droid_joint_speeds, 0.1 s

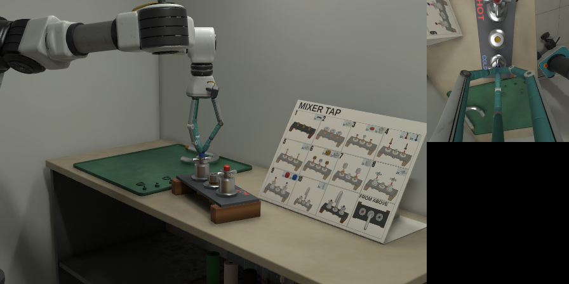R joints 57 106 -61 128 93 -80 -82, 338 -532 141, 0 0 -100, -28 96 0, 0, tips 0 -5 200, 6 4 200, -5 4 200. Torso joints 366. Base. Camera -1253 -1153 571, 91 34 -24, 35 -94 1

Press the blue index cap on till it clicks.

[-0.07, -0.04, -0.10, -0.04, -0.10, 0.14, 0.00, 1.00, 0.000, 0.011, -0.005, -0.015, -0.006, -0.003, 0.017, -0.010, -0.005, -0.001, 0.000, 0.000, 0.00]
